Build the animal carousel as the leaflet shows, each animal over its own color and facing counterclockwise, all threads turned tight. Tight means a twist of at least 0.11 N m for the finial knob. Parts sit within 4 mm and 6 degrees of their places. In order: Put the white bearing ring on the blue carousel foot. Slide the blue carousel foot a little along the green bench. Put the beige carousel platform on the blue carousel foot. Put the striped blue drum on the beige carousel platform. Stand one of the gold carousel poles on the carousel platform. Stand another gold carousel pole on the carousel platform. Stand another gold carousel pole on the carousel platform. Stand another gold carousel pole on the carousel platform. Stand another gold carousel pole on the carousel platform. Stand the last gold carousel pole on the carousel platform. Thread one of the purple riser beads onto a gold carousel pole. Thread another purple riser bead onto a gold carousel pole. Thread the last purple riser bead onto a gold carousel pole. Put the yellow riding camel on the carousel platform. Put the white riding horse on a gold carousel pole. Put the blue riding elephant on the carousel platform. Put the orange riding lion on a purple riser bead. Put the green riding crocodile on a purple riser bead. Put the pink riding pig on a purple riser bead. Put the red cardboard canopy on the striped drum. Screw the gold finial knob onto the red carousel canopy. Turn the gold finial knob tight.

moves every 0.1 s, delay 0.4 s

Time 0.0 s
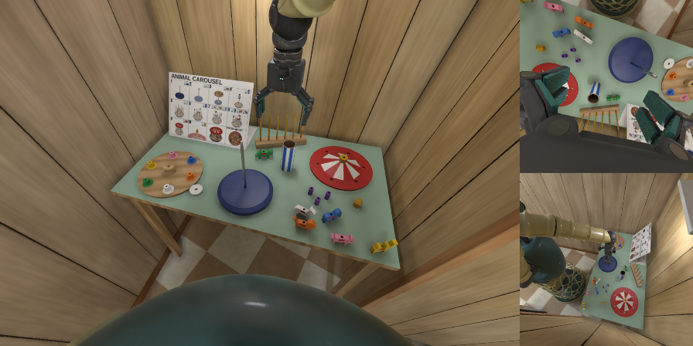C547 R514578377500600500404500526112e554457282 E517548

hold
R503496498
R508491494500501500460
R521489486500503500500
R536491477500504500500
R547494470500504500500
R551497467500504500500
R552499465500504500500e532490466
R552500465500505500500
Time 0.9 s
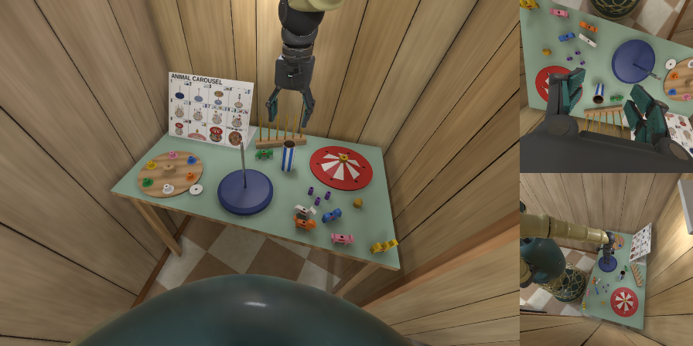C547 R521575373500600500404501529071e557455278 E517548

R552501466499505500500
R551504467499505499500
R540506474499504499500
R526509483
R514508491499501499500
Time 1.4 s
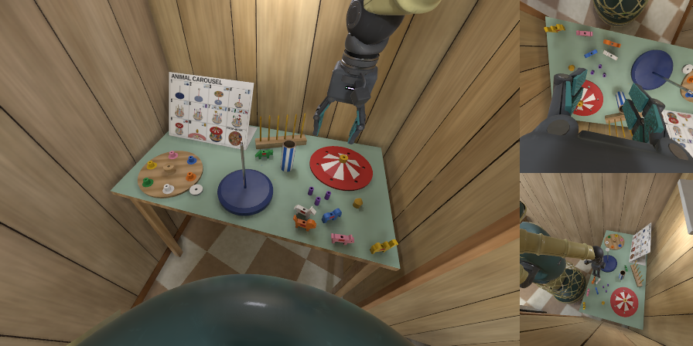C547 R549574355499600501407499537072e573449260 E517548

hold
hold
hold
hold
B499500501
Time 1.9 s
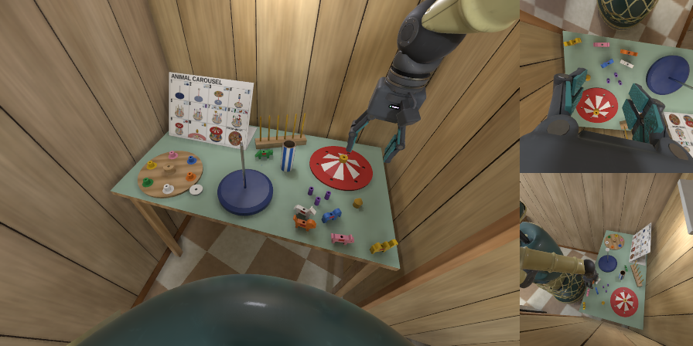C547 R565577345499600500409500542072e582448250 E517548

B494500505
B484500514
B473499523
R498498498 B464499532
R498499499 B455498539
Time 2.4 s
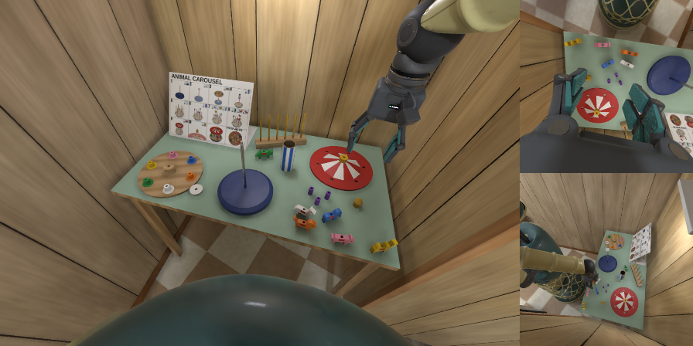C547 R565577345500600500409500542072e581448250 E517548

B447498546
B440497550
B436497554
R499500500 B433497556
B433496557
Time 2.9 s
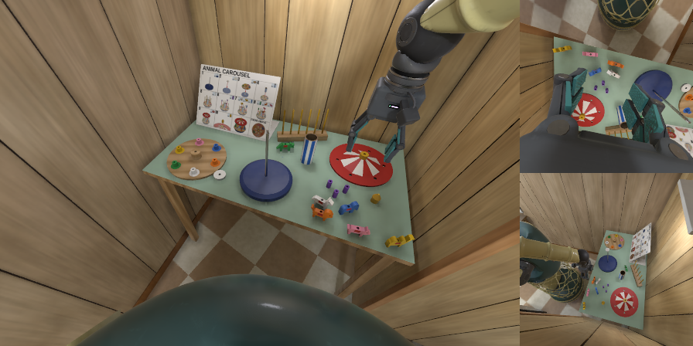C547 R564577345500600499409500541072e582448251 E517548

B433496557
B436497552
B439497549
B448498544
B455498538
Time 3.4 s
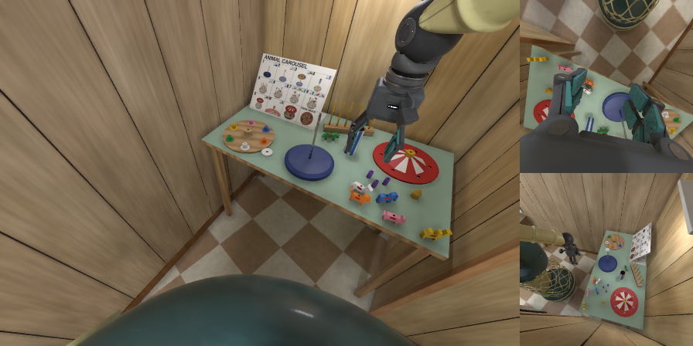C547 R564577346500600500409500541072e583448252 E517548

R501501501 B464499531
B473499522
B485499513
R502500501 B496500506
B505500509
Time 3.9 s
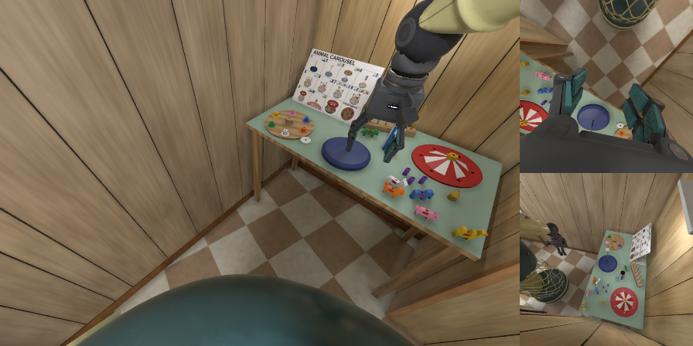C547 R564577346500600500409500542072e582448251 E517548

B512500520
R498501502 B519500533
B527501544
B533501554
B538502563
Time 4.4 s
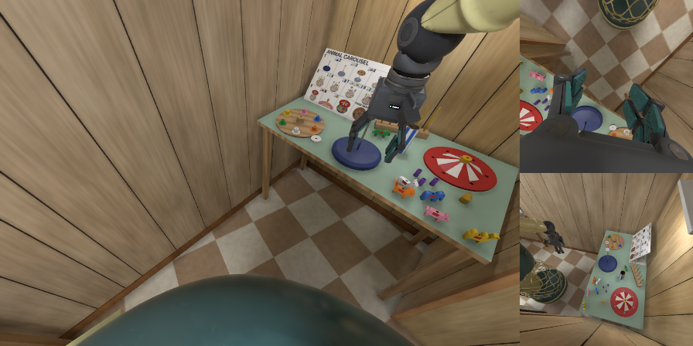C547 R565577345500600500409500542072e581448249 E517548

R499500501 B542502570
B546503574
R499500502500500500500 B548503578
R499500500 B550504580
B550504580
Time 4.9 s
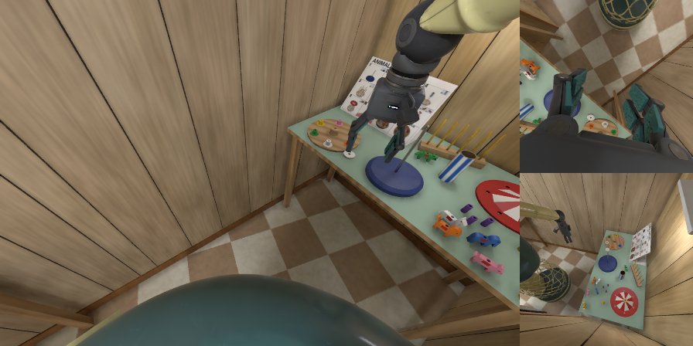C547 R564577346500600500409500541072e581448246 E517548

B549503577
B546503573
B543503570
B539503563
B534502553
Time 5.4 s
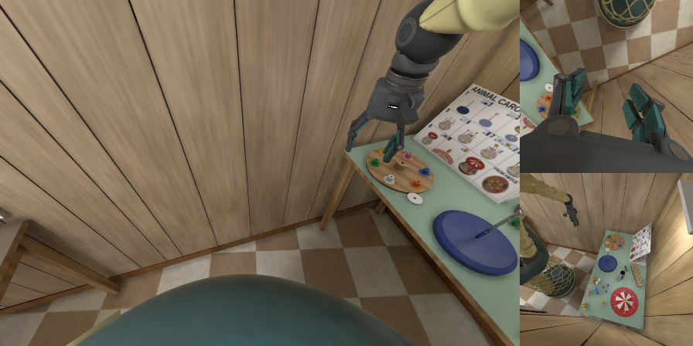C547 R564577346500600500409500541072e581448245 E517548

B528502543
R501499498 B521501532
Re505501499 B514501521
B507501510
R501499498 B505500498
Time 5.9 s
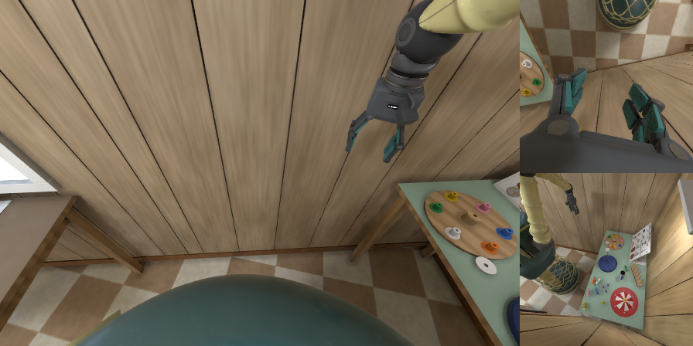C548 R564577345500600499409500542072e581448247 E517548

B510500486
B519500474
R501502502 B528499462
R502502502500501500500 B536499451
B543498444
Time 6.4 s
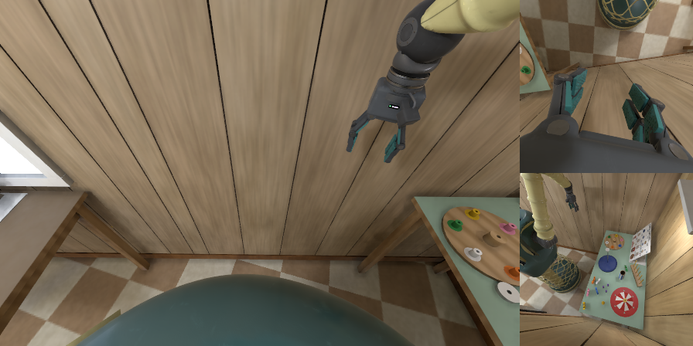C547 R565577346500600500409500542072e582448250 E517548

B549497435
R501500500 B555497429
B559496425
B561496422
B561496422
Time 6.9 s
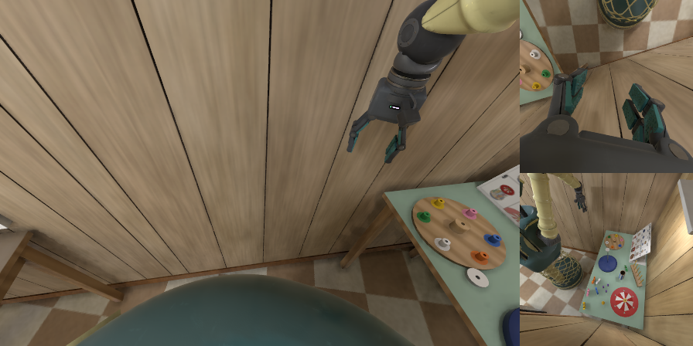C547 R565577345500600500409500542072e581448250 E517548

B561496422
B559496426
B556496429
B551497435
B545497444
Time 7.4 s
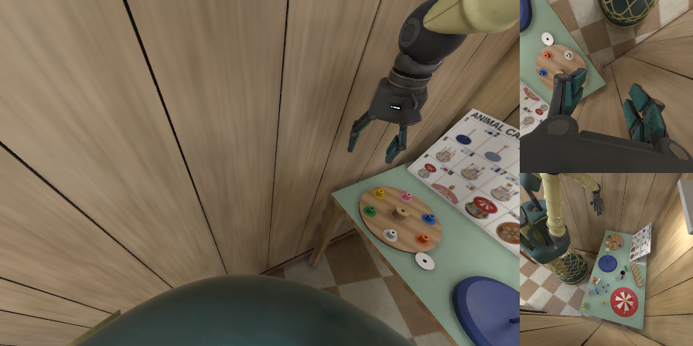C547 R565577345500600500409500542072e580448249 E517548

R498499499 B538498452
B530498463
B522499473
R499499499 B513499485
R497499500 B505499493
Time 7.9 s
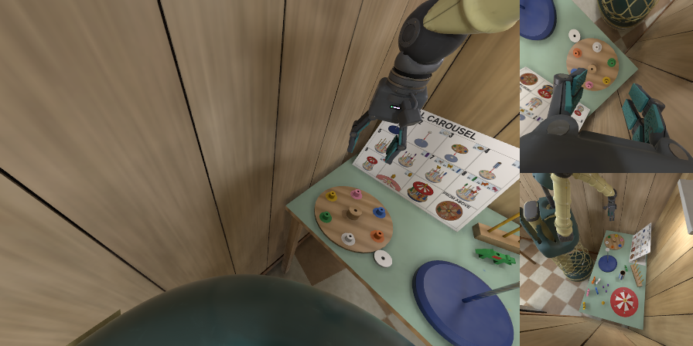C547 R565577345500600500409500542072e581448249 E517548

B500499491
B499499481
R501499499 B500499469
R502500499 B500499458
B499499448
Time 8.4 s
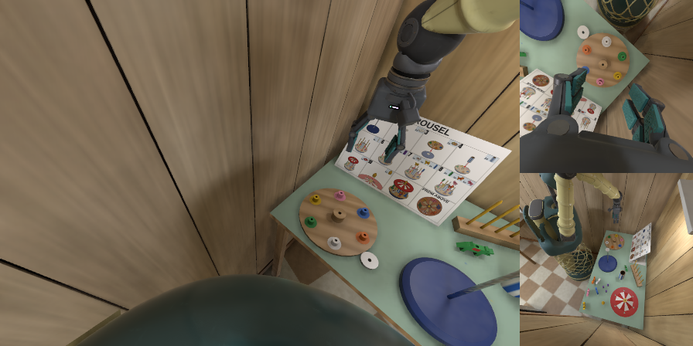C547 R564577345500600500409500542072e582448250 E517548

R500499499 B499499439
R501499499 B500499432
B500499427
B499499423
B499499421
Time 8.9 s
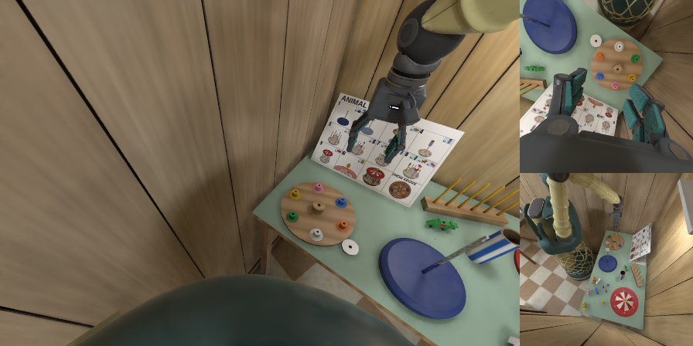C547 R565577345500600500409500542072e581448252 E517548

R499499498 B500499421
B500499423
B500499426
B499499431
B499499439
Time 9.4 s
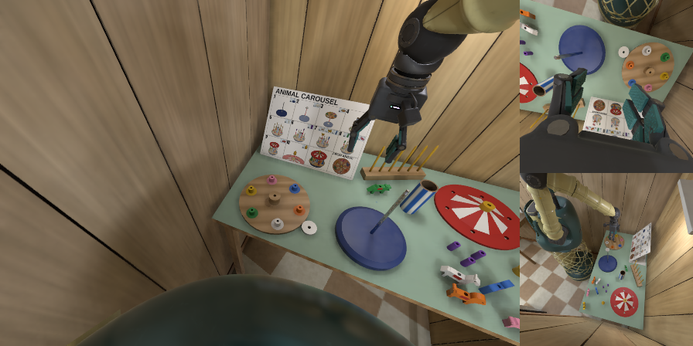C547 R565577345500600500409500542072e581448252 E517548

B499499445
R499500501 B499499455
B500499466
R498500501 B500499477
B499499489
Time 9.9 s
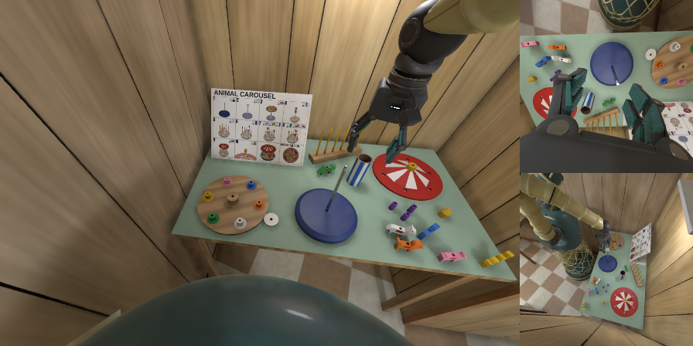C547 R565577345500600500409500542072e581448251 E517548

R498500501
hold
hold
hold
B500500500 E496499
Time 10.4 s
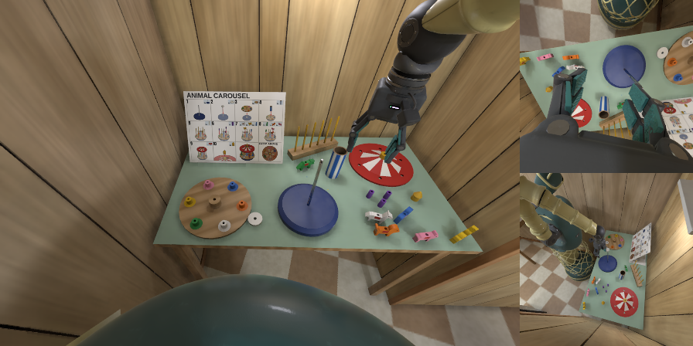C547 R565577345500600500409500542072e582448250 E517548

E479493
E457485
E443480
E451483
hold
hold
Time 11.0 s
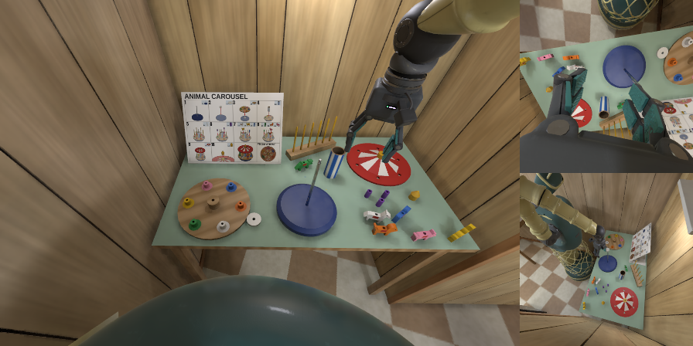C547 R562577347500600500408500540072e581448251 E515547

hold
hold
hold
hold
R499499500
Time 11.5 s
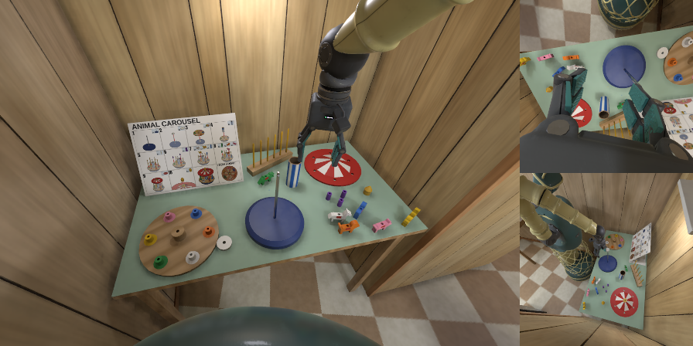C543 R536579356500600500402500520072e575449267 E503543

R495497499499497500500
R489497497497493501500
R476504493493487501500
R462514490490482501500
R451522489488479500500
R447526487488478499500
R446528486488478498500
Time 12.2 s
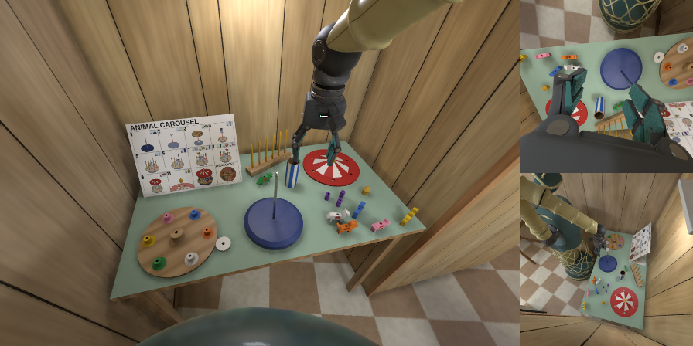C543 R532578355500600497401500512072e576450268 E503543

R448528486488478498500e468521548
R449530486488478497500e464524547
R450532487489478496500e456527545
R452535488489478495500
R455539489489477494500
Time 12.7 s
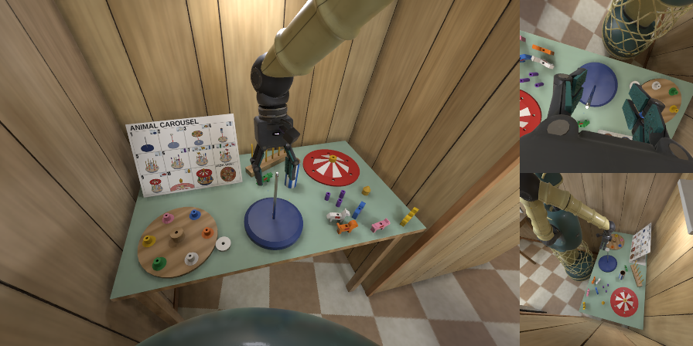C543 R506591348508597477404501473072e565457289 E503543

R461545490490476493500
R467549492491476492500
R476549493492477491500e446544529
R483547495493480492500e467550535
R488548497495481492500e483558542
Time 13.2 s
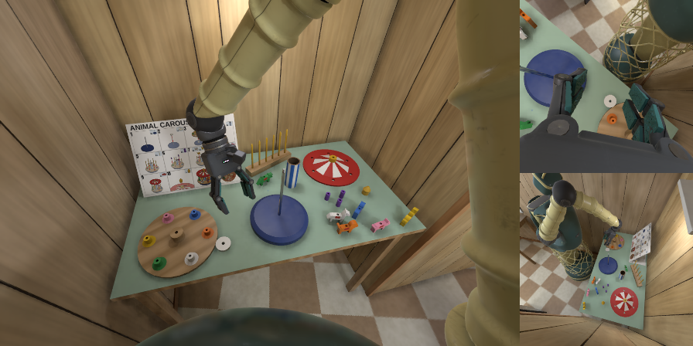C543 R481609341530589465424500435072e540472312 E503543

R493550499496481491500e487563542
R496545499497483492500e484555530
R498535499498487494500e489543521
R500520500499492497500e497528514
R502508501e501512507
